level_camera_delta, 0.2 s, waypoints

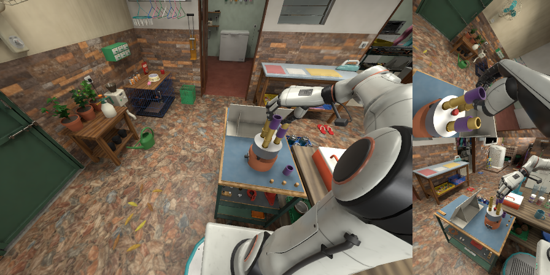R 332 390 519, -3 93 37, -87 -20 45, 36, tips 21 36 176, 34 93 178, 9 95 178, -14 61 79, -31 59 72. Base. Camera 790, 0 71 71, 100 0 0

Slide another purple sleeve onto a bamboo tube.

R499534500500500500486t500509498i499496499m500496498r500500500l501500500 B500500500
